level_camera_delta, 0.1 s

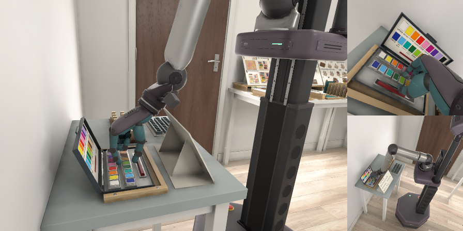R -105 267 503, 0 100 0, -96 0 -30, 13, tips 15 27 124, 15 66 126, 7 44 73, -10 40 65, -21 39 59. Base. Camera 300, 2 28 96, 100 -5 0

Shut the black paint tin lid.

R500497500500500500499t500501500i500500500m500500500r500500501l500500501 B500500500
